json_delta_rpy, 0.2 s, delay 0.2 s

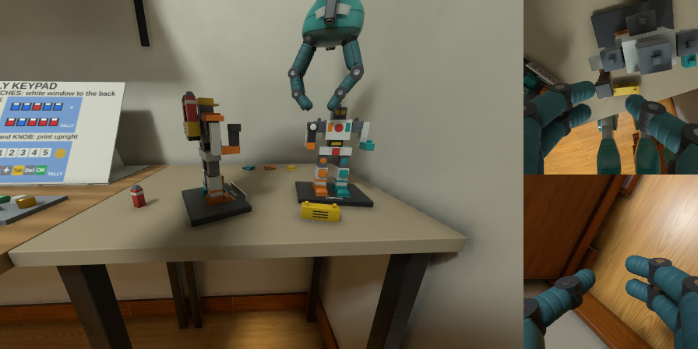R -127 -243 275, -62 -1 -78, 52 74 -42, 25, tips 0 -22 145, 12 21 147, -12 21 147. L 531 20 970, -2 6 -100, -12 -99 -6, 27, tips 0 21 146, 12 -21 146, -12 -25 147. Base. Head 16 17. Camera 183 26 937, 92 27 -29, 28 -96 0

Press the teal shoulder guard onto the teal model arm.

{"left": {"position": {"x": 0.3, "y": 0.3, "z": 1.8}, "index": {"index_x": 0.0, "index_y": 1.5, "index_z": -0.1}}}
